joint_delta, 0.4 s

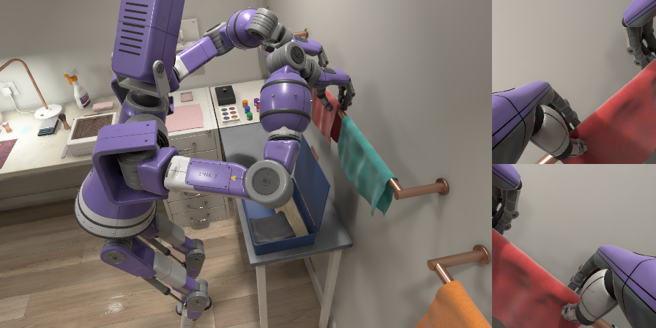R joints 110 31 -53 104 51 -95 48, 573 -80 1247, 27 4 -96, 95 16 28, 17, tips 15 29 125, 21 62 127, 3 60 126, -13 57 123. L joints 123 39 -70 106 61 -84 56, 568 89 1246, 27 -4 -96, -95 15 -28, 17, tips 16 -30 125, 21 -62 126, 4 -60 127, -13 -57 123. Torso joints 461. Base. Camera 231 -859 1757, 8 75 -65, 99 -16 -6

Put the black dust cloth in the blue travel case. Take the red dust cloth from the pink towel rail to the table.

R503501502505504493503485t500509498i500492498m500496498r501495498 L504500503504504493503485t500490497i500506498m501506498r500505498 B500500500
